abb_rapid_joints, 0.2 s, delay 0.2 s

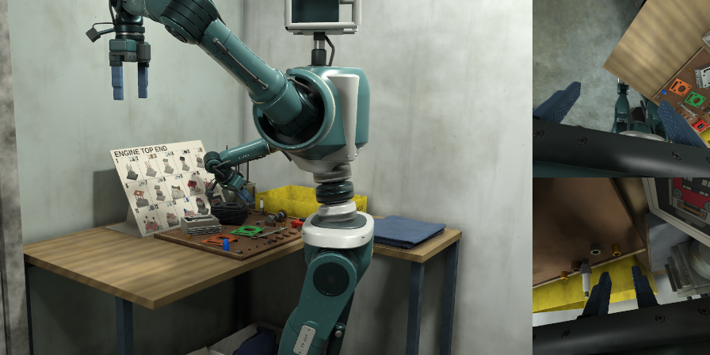R joints 42 58 -62 80 -135 111 -33, 358 -519 883, -45 -55 -70, 78 -62 -1, 30. L joints 141 43 -117 94 126 -98 45, 430 231 1283, 0 0 -100, 0 -100 0, 110. Torso joints 480. Base. Camera -189 1443 1330, 23 -96 -18, -97 -24 2
T_ROB_R: MoveAbsJ [42.0,57.8,-62.0,80.3,-134.9,111.2,-32.7], vmax, fine, tool0;
T_ROB_R: g_MoveTo 30.1;
T_ROB_L: MoveAbsJ [141.1,42.7,-117.4,93.6,126.1,-98.2,44.6], vmax, fine, tool0;
T_ROB_L: g_MoveTo 110.0;
Set_torso [480.3];
Set_base [0.0,0.0,0.0];

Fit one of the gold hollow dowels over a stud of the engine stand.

T_ROB_R: MoveAbsJ [41.8,57.4,-62.3,79.5,-135.2,110.5,-32.8], vmax, fine, tool0;
T_ROB_R: g_MoveTo 18.1;
Set_base [0.0,-0.1,0.0];
